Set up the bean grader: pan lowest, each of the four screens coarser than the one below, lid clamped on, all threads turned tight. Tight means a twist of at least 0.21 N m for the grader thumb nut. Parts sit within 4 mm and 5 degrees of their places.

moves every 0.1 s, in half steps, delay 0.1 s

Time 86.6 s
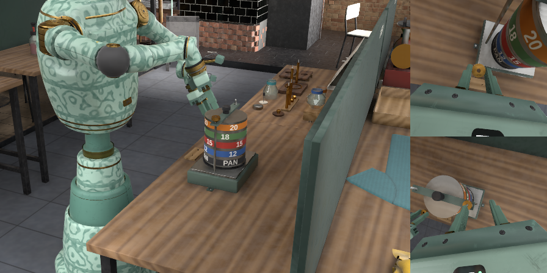C524 R510644639544590505510500401048e437590583 L510680713546587481461500408029e474632796

L547406465
L546406467
L544406469
L539414471
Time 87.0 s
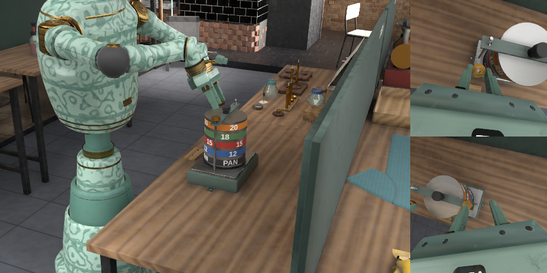C524 R510644639544590505510500401048e437590583 L520660706546587480461500408029e484627788

L534428474
L524466482
L515500490
L505510495501500498500
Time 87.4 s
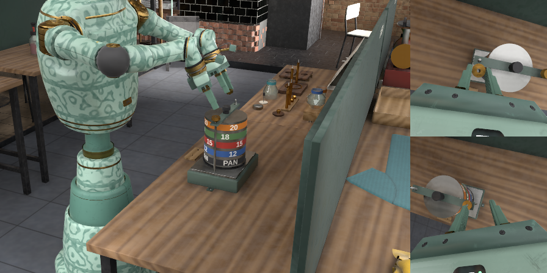C524 R510644639544590505510500401048e437590583 L526649701545587480461500408029e492622780

hold
hold
hold
L514502495
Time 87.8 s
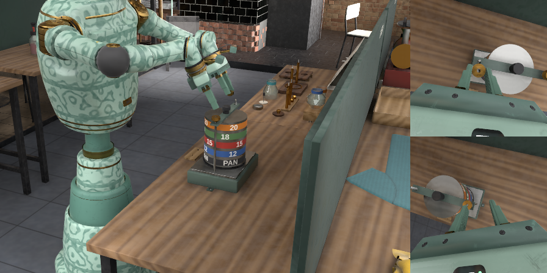C524 R510643639544590505510500401048e437590583 L527650700546587481461500408029e492623780

L528506489
L531506486
L522508489
L512510495
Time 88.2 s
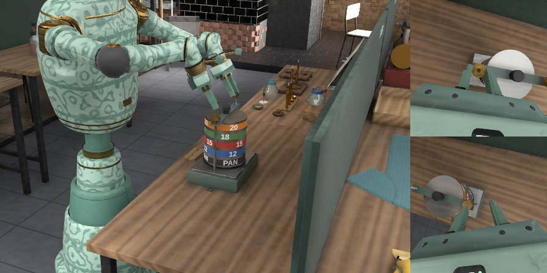C524 R510644639544590505510500401048e437590583 L532651698546587481461501408029e492624777

L502512499e493514496
L498512499
L498512501
hold
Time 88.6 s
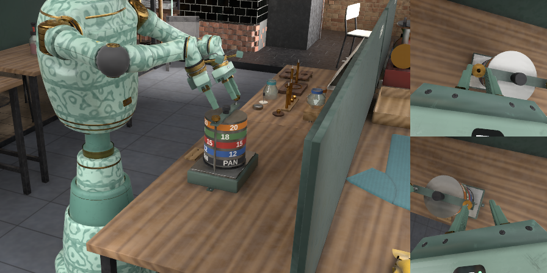C524 R510643639544590505510500401048e437590583 L533654698546587481461500408029e491626776

hold
hold
hold
L500504500
L500512500
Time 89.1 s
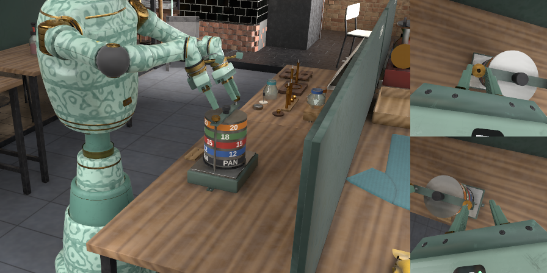C524 R510644639544590505510500401048e437590583 L533655698546587481461500408029e491626776

L498516499
L498514499
hold
hold
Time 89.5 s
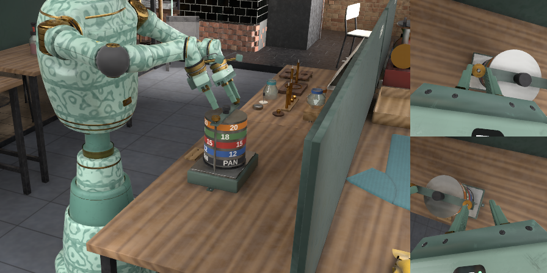C524 R510643639544590505510500401048e437590583 L533657698547586481461501408029e490627776

hold
L499506502499500502519
hold
L500504500
hold
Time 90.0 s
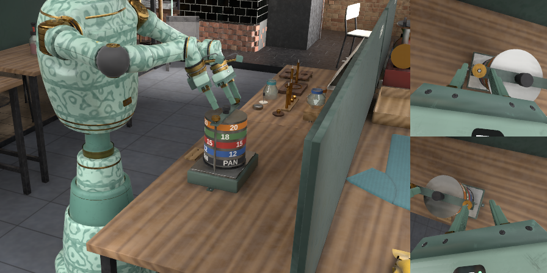C524 R510644639544590505510500401048e437590583 L533658698546587480461500408048e490628777

R499500502501506504500 L498498499501496502500
R500504506502512509500 L498498501502492509500
R501508511503520513500 L499500502503486518500
R500512515503526518500 L499502502504482524500
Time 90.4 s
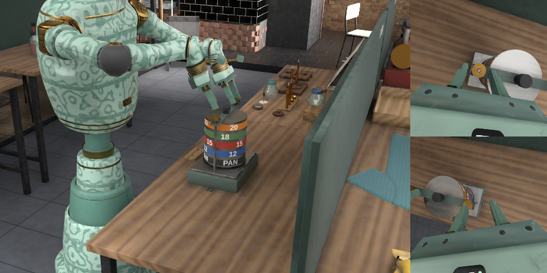C524 R510644640541591503504501400048e438590584 L533658698543589483464499407048e491627776

R500512516505530520500 L498500499505478526500
R500512516507532521500 L498498501507478529500
R500512516507532521500 L496498501507478529500
R502512517506532522500 L498498501507476529500
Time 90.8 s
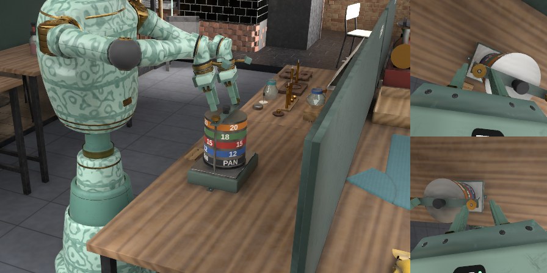C524 R510647643527596499482504402048e444587591 L532658698526596492480497402048e495624770

R501510519506532522500 L496498499507476529500
R501510519506532522500 L498496499505478528500
R499510518505532520500 L496496499504482524500
R499510518505532520500 L498498501503486518500
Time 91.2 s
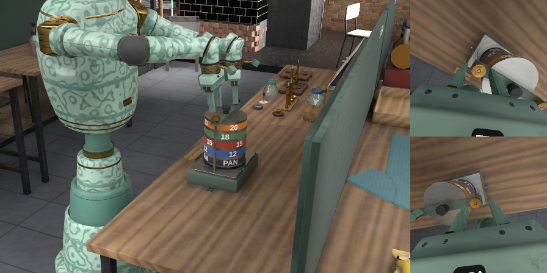C524 R511649647511599499459503409048e449586599 L532658698507600498496499400048e499619764

R500516516504526516500 L498498501501470511500
R499530510503516511500 L498498499501438504500
R499528504502514507500 L498500499500412500500
R499516502501516502500 L500500500501402498500
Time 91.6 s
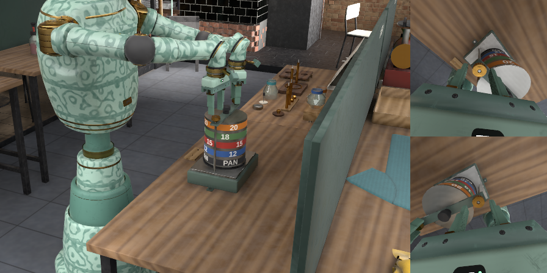C524 R511654650500600500444500417048e453588606 L532658698500600500528500404048e501615762

R499502502500514500500 L499498502501402498500
R499498502500508500500 L499498502500402500500e503488505
R498498499 L498498499498402499500
L498500499498402499500
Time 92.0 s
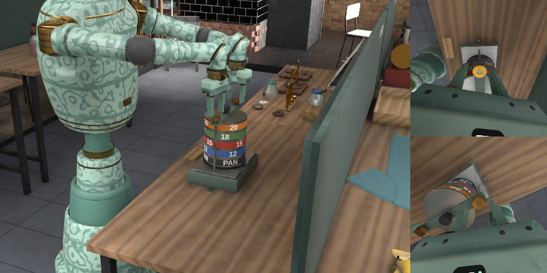C524 R511655650499600500437500422048e453589607 L532658698500600500584500446048e502611763

L500498500501402498500
L500498500500402500500
L500498500500402500500
L498500501500402500500
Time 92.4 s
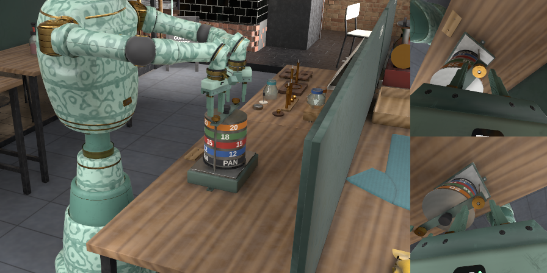C524 R510655650500600500437500422048e453589607 L532658698500600500599500514048e503608764

L498500501501424498500
L500498500498462499500
L498498499500490500500
hold
